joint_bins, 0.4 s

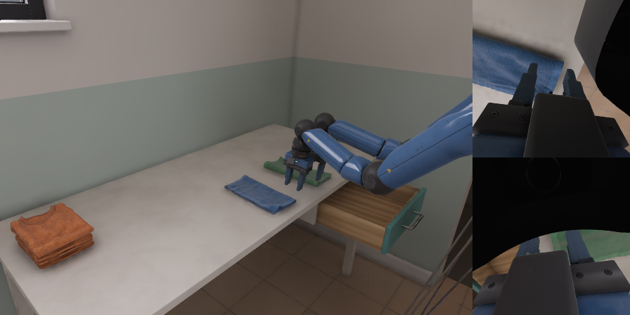R joints -16 31 76 -2 -102 -74, 616 -71 875, 10 0 -99, 99 0 10, 43. L joints -18 34 71 -2 -99 -73, 629 50 875, 11 0 -99, -99 0 -11, 43. Torso joints 667. Base. Camera 52 1075 1484, 59 -70 -40, -76 -65 2

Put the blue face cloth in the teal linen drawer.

128 137 111 128 136 129 116 128 131 122 128 130 128 116 128 128 128 128
